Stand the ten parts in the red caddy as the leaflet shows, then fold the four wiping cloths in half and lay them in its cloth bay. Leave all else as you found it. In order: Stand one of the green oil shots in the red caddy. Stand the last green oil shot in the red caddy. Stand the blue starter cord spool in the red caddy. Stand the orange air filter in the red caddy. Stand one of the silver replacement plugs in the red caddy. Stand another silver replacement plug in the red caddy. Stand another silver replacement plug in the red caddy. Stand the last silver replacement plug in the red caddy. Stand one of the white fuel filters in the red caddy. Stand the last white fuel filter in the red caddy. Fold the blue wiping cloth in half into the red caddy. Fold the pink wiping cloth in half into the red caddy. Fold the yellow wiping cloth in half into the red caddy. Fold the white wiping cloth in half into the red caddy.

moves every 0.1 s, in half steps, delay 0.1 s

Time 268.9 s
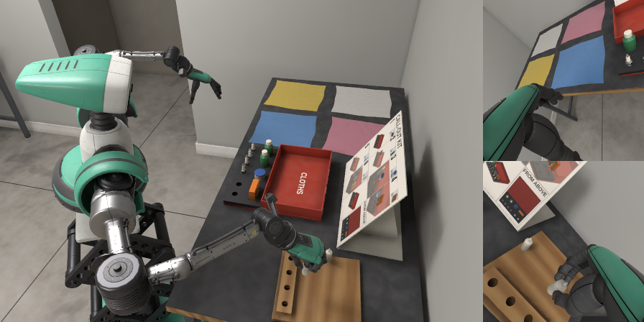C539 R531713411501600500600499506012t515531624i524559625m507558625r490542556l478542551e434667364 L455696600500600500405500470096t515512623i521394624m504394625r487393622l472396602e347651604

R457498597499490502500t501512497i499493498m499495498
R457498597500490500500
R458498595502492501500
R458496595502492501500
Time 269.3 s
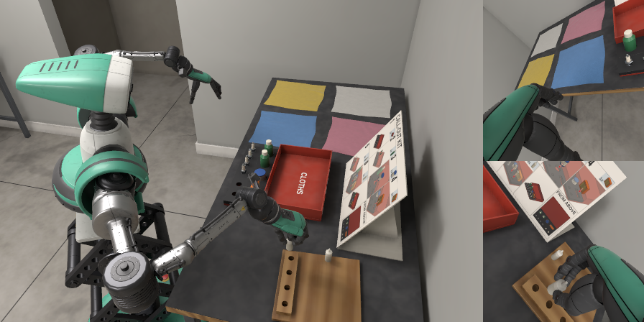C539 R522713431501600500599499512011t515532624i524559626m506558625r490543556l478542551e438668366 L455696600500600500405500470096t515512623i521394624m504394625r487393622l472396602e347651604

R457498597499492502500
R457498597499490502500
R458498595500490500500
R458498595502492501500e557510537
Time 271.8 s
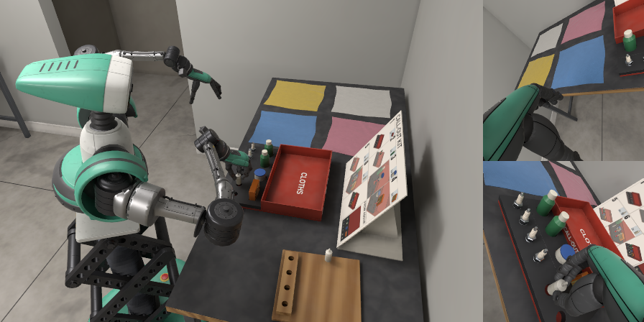C539 R487727512500600500593500537012t515531624i524559625m506558625r490543556l478542551e480685419 L455696600500600500405500470096t515512623i521394624m504394625r487393622l472396602e347651604

R498508499508500496500
hold
hold
R498502499
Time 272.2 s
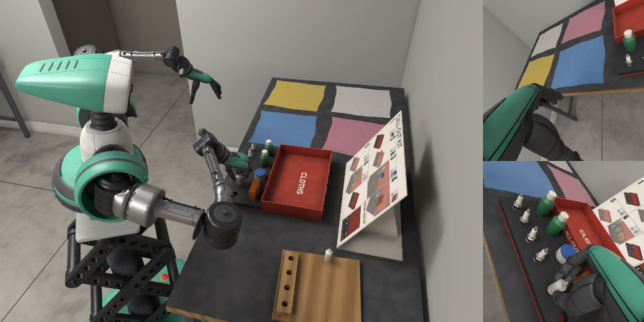C539 R487728512502600503593497537012t515531624i524559625m506558625r490543556l478542551e479686417 L455696600500600500405500470096t515512623i521394624m504394625r487393622l472396602e347651604

R498506499
R500508500
R500508500
R500508500
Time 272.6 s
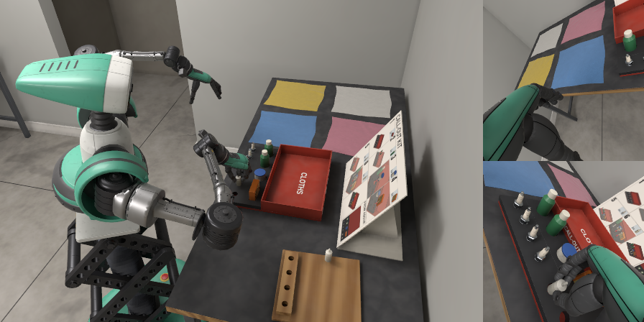C539 R487729512502600503593497537012t515531624i524559625m506558625r490543556l478542551e479686417 L455696600500600500405500470096t515512623i521394624m504394625r487393622l472396602e347651604

R500508500
R500506500
R500506500
R500508500
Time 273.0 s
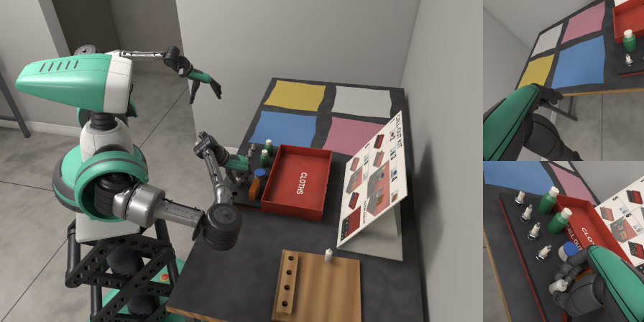C539 R487731512502600503593497537012t515531624i524559625m506558625r490543556l478542551e479687417 L455696600500600500405500470096t515512623i521394624m504394625r487393622l472396602e347651604

R500508500
R500508500
R498508499i499493498m501498500
R500498500t502510497i499492497
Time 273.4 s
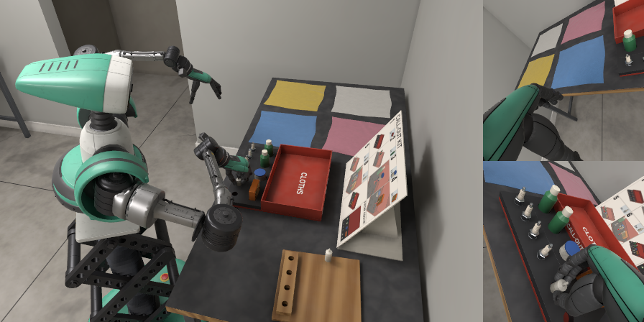C539 R487732512502600503593497537012t514531624i524558625m506558625r490543556l478542551e479688417 L455696600500600500405500470096t515512623i521394624m504394625r487393622l472396602e347651604

R500498500i498492497m500497499
hold
hold
hold
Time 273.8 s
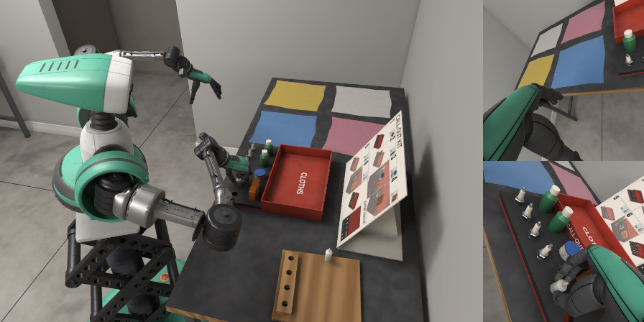C539 R487732512502600503593497537012t514531624i523558625m506558625r490543556l478542551e479688417 L455696600500600500405500470096t515512623i521394624m504394625r487393622l472396602e347651604

hold
Rt502508498i499494498m500499500
Rt501506499i499495499
Rt500502500i500498500
Rt500499500i500500499m500500499
Rt500499500i500501500m500501500
Rt500498500i500502500m500502500
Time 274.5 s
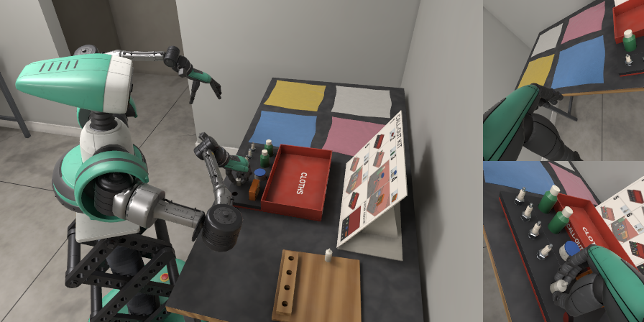C539 R487732512502600503593497537014t514530624i524559625m506559625r490543556l478542551e479688417 L455696600500600500405500470096t515512623i521394624m504394625r487393622l472396602e347651604

Rt500498500i500503500m500503500
Rt500495500i500507500m500508500r500499501l500499501
Rt501495500i500508500m500509500r500499502
Rt501497500r500498506l501498505
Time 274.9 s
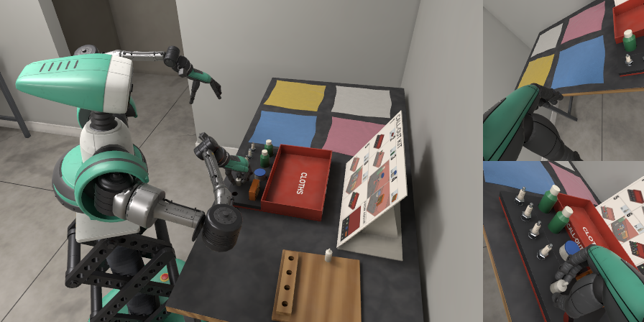C539 R487732512502600503593497537023t514526624i524564625m506564625r490542556l478541551e479688417 L455696600500600500405500470096t515512623i521394624m504394625r487393622l472396602e347651604

Rr500499505
Rl500499503
Rr500500502l500500504
Rr500500502l500500504
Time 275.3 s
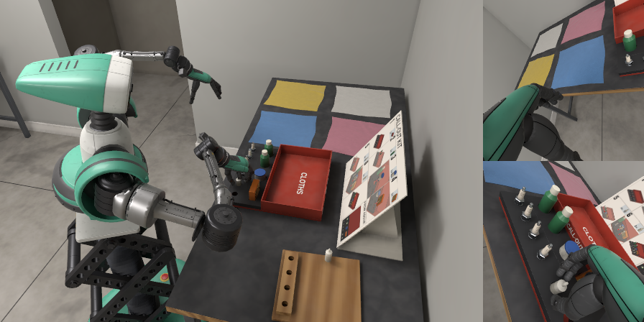C539 R487732512502600503593497537030t515524624i524569626m506569625r490541561l478539556e479688417 L455696600500600500405500470096t515512623i521394624m504394625r487393622l472396602e347651604

hold
Rr500500502
R498498499r500500502
R498492499
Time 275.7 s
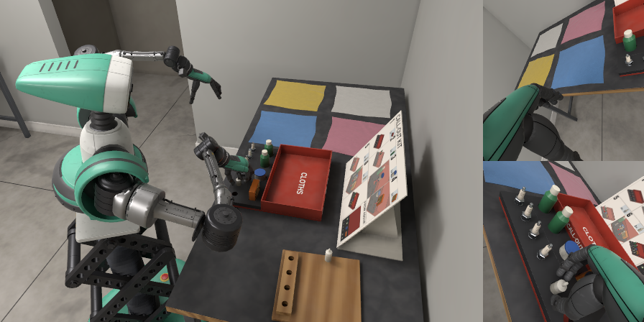C539 R487732512502600503593497537030t515524624i524569626m506569625r490541564l478539559e479688417 L455696600500600500405500470096t515512623i521394624m504394625r487393622l472396602e347651604

R500480500r500500502
R500460500
R501444498
R508430489500502500500
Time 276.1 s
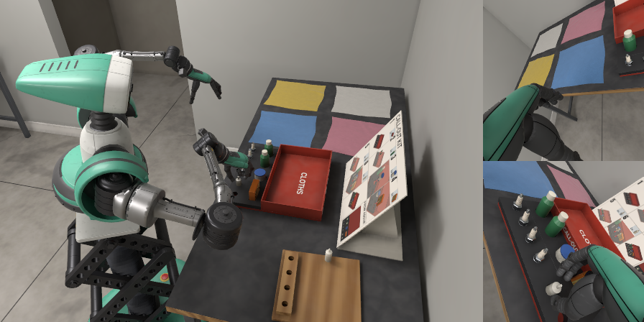C539 R487724512502600503593497537030t515524624i524569626m506569625r490541566l478539559e480685417 L455696600500600500405500470096t515512623i521394624m504394625r487393622l472396602e347651604

R520426475500504500500
R538450449499508502500e492470453
R556478427499512502500e480478430
R565492418499512502500e473486423
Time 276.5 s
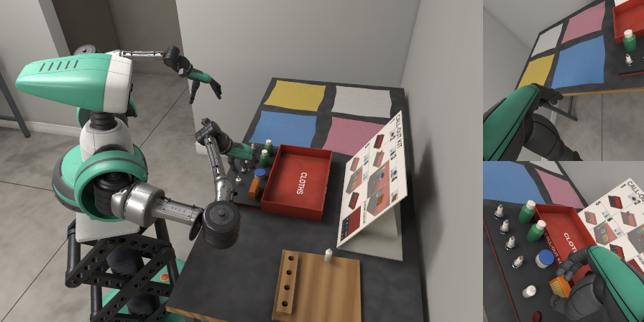C539 R494714502502600503595498532030t515524624i524569626m506569625r490541566l478539559e478679408 L455696600500600500405500470096t515512623i521394624m504394625r487393622l472396602e347651604

R566496417499512502500
R566496417499514502500
R565496418497514500500
R563498420497512500500
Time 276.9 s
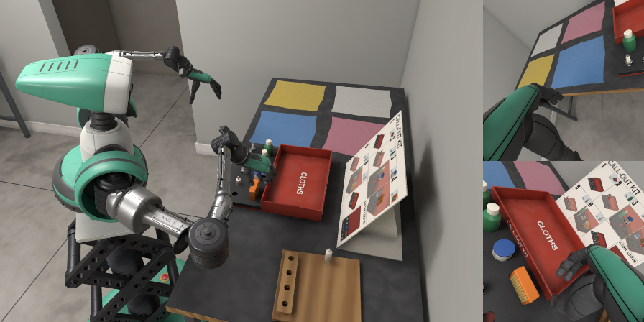C539 R508713485501600502597499523030t515524624i524569626m506569625r490541566l478539559e471678394 L455696600500600500405500470096t515512623i521394624m504394625r487393622l472396602e347651604

R565498418499512502500
R566498417500512500500
R565498418498512499500e470486462
R565500418498512499500e475484470
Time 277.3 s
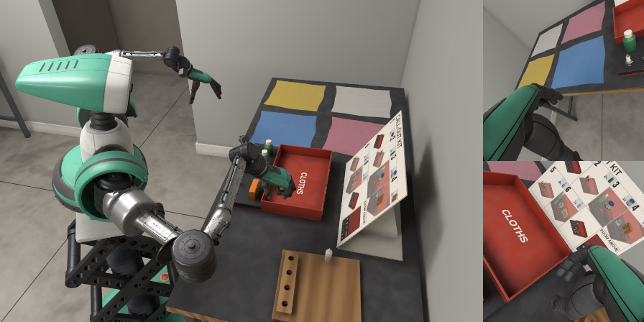C539 R522713467500600501599500515030t515524624i524569626m506569625r490541566l478539559e464676385 L455696600500600500405500470096t515512623i521394624m504394625r487393622l472396602e347651604

R565500418500512500500
R565502418500510500500
R565504418500510500500
R565504418500510500500
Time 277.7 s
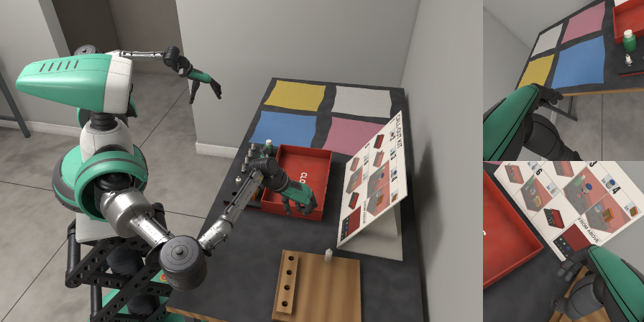C539 R536713450500600500600500507030t515524624i524569626m506569625r490541566l478539559e460674380 L455696600500600500405500470096t515512623i521394624m504394625r487393622l472396602e347651604

R565504418500510500500
R562508422500510497500
R558514428500510497500
R545530446498508499500
